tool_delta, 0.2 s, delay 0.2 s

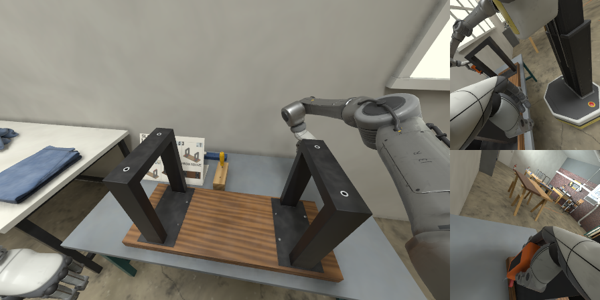R 389 473 561, 3 100 3, 72 0 -70, 36, tips 14 25 134, 25 75 136, 7 79 136, -12 66 130. L -367 471 74, 0 100 0, -100 0 -9, 22, tips 15 -32 134, 26 -70 135, 7 -69 135, -11 -44 71. Base. Head -2 37. Camera 1422, 0 61 79, 100 0 0

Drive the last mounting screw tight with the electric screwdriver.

R511571500498501535485t504540485i497476492m499483495r500503501 L500500500500500500501t500500500i500500500r500500499 B500500500
